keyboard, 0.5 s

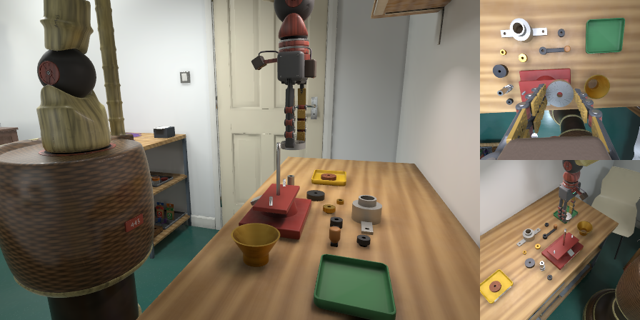R 118 108 671, 1 100 0, -36 0 -93, 54. Base. Camera 346, -1 23 97, 100 3 0

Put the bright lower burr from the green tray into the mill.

> a20 r7 w61 x9
